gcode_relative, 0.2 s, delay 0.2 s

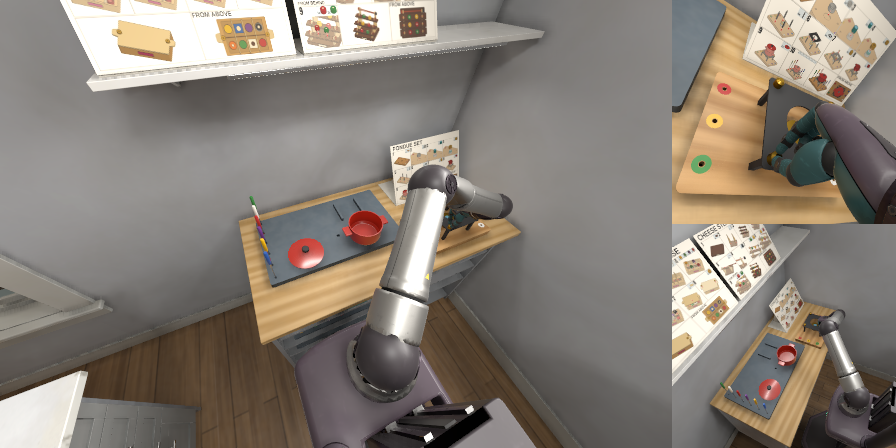R 383 -558 134, 0 1 -100, 94 -34 -1, 0, tips 15 38 124, 16 56 125, 6 44 74, -10 40 66, -21 39 60. Base. Camera 13 120 832, 60 -26 -76, -39 -92 0

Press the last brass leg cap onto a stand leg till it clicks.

G91 G1 X-0.1 Y1.1 Z-5.0
